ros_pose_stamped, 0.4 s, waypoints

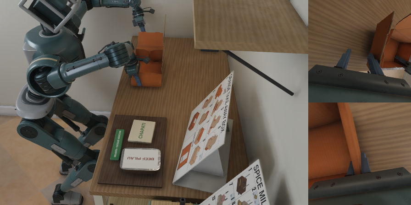R 419 21 23, 29 -2 -96, -10 -99 -1, 9. L 457 382 95, 26 -43 -86, -8 -90 43, 48. Base. Camera 423 -1293 968, 4 77 -63, 100 -5 1
right_pose: {position: {x: 0.4190, y: 0.0206, z: 0.0234}, orientation: {x: 0.988, y: -0.051, z: 0.145, w: 0.005}}
right_gripper: {position: 0.0091}
left_pose: {position: {x: 0.4569, y: 0.3819, z: 0.0954}, orientation: {x: 0.965, y: -0.010, z: 0.139, w: 0.222}}
left_gripper: {position: 0.0483}
base: {forward: 0.0000, left: 0.0000, turn_left: 0.000}

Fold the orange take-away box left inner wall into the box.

right_pose: {position: {x: 0.4189, y: 0.0205, z: 0.0236}, orientation: {x: 0.988, y: -0.047, z: 0.147, w: 0.006}}
right_gripper: {position: 0.0050}
left_pose: {position: {x: 0.4739, y: 0.3172, z: 0.1008}, orientation: {x: 0.924, y: 0.012, z: 0.127, w: 0.361}}
left_gripper: {position: 0.0663}
base: {forward: 0.0000, left: 0.0001, turn_left: 0.000}
